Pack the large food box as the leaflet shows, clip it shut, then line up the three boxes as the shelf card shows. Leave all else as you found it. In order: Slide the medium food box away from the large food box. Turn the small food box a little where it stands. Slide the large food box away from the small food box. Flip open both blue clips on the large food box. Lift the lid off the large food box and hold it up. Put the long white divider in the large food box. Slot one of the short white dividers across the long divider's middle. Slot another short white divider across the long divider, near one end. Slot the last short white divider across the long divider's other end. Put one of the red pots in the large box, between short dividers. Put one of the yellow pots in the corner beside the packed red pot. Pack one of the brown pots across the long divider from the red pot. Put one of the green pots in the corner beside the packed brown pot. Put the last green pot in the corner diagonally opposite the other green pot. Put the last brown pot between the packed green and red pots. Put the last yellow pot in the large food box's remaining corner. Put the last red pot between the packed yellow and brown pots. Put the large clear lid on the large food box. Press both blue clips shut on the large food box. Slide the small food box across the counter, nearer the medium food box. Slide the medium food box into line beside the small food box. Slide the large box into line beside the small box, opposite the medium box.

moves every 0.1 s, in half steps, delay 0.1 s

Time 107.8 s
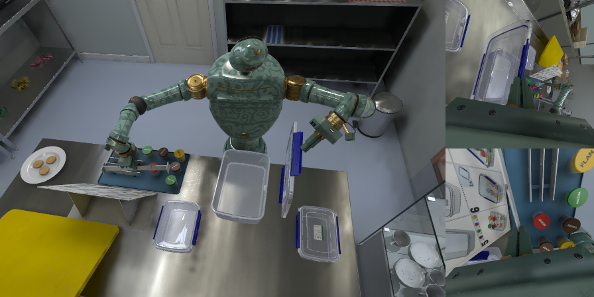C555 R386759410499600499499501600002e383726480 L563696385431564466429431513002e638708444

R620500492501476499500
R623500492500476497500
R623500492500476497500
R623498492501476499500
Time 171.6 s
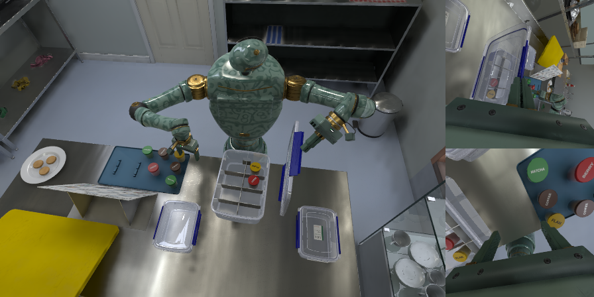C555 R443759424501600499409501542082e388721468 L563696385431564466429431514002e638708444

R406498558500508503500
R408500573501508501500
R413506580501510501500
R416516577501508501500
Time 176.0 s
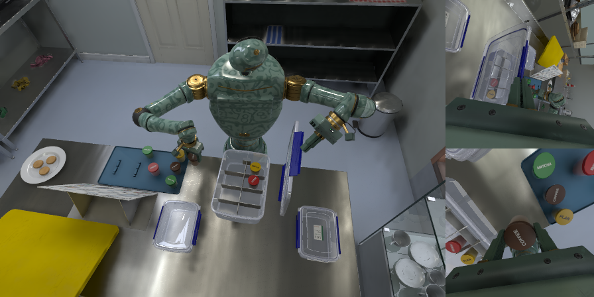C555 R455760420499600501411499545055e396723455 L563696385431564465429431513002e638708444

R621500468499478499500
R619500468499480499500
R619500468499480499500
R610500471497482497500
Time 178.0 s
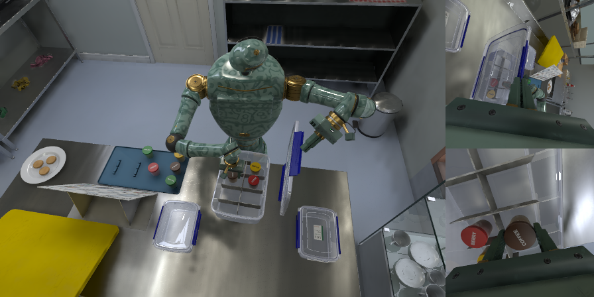C555 R498785408500600500402500521055e432745433 L563696385431564465429431514002e638708444

R501522501
R501508501500500500513
hold
hold
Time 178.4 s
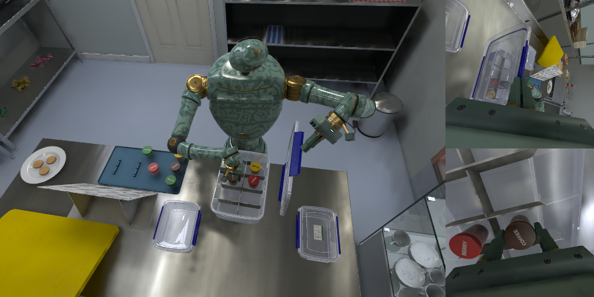C555 R498791408500600500402500521068e432749435 L563696385431564465429431514002e638708444

hold
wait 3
R499446501
R499394501
R497378503
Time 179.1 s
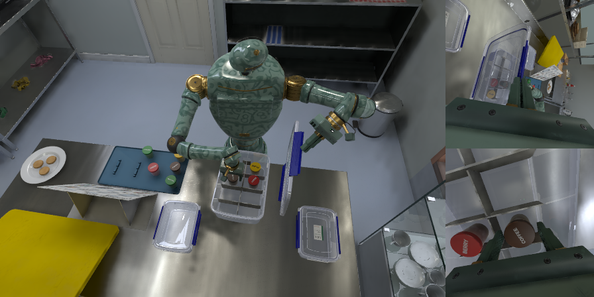C555 R498787408500600500402500521068e432746434 L563696385431564465429431513002e638709444

R492386506500500500503e491410486
R468410510500502500500e472430503
R439436519501504501500e445448519
R411466527501508501500
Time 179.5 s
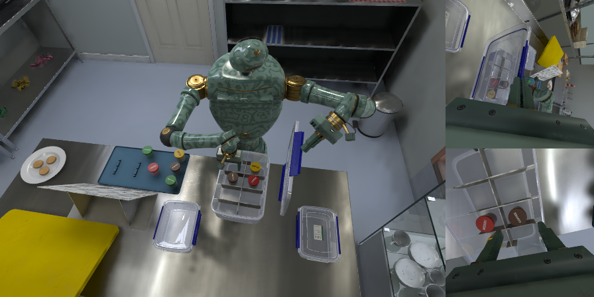C555 R494764409500600499402500521071e428726431 L563696385431564465429431513002e638708444

R391488533501510499506
R381496535501510499500
R381498537501510501503
R383500539501510501500
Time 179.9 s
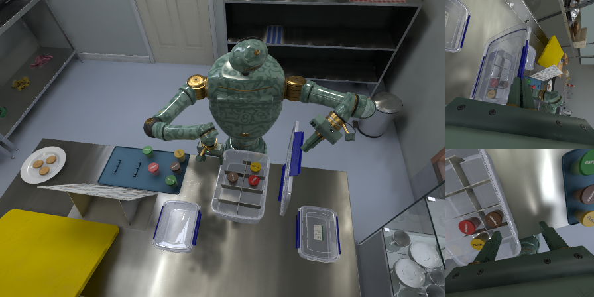C555 R472759416501600499404501528077e408723443 L563696385431564466429431514002e638709444

R383500539501510501503e420508595
R381500540501510501500
R380500542501510501500
R383500544501510501500
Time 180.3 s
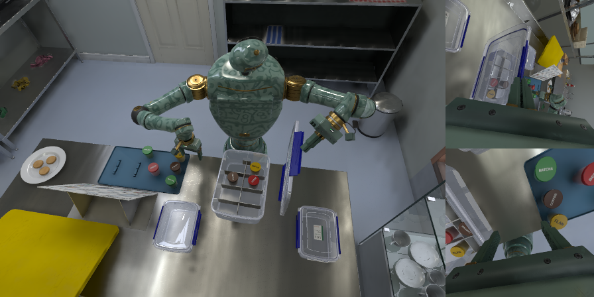C555 R446759424501600499406501535083e390724465 L563696385431564465429431514002e638709444

R384498546501510501500
R387498549501510501500
R387500551501510501503
R387500554501512501500
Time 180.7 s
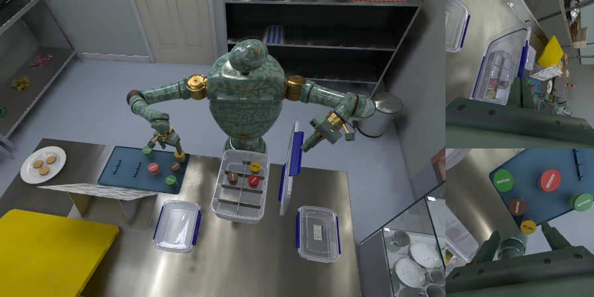C555 R421759434501600500409501542083e380722491 L563696385431564466429431514002e638709444

R390500557501512501500
R391504559500512503500
R398512554500510503500
R407536546501506501500e513498564
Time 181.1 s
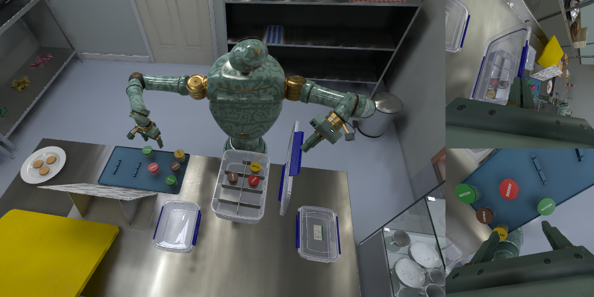C555 R397759447500600500413500550086e381716517 L563696385431564465429431514002e638709444

R420554539500504500500
R452538523
R484512507
R500500500500500503500
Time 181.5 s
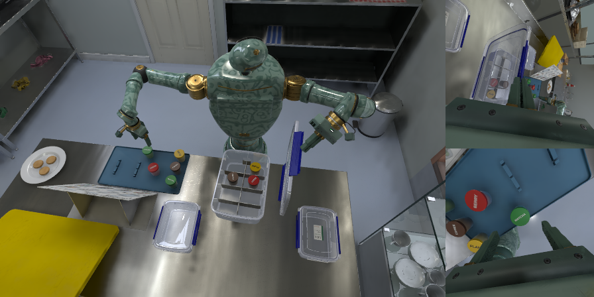C555 R381768455501600500415501553086e383715528 L563696385431564465429431514002e638708444

L501498501
hold
hold
R501532499500500500492
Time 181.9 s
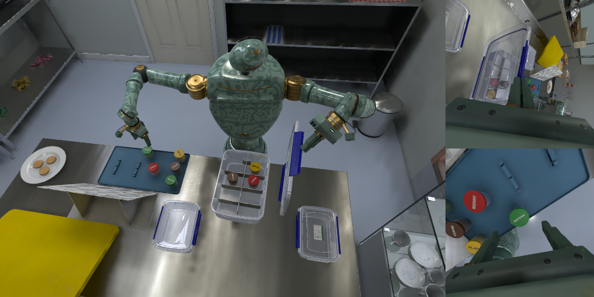C555 R381768455500600500415500553086e383715528 L563696385431564465429431514002e638708444

R501564499500500500489
R501570499
R500566500
R500562500
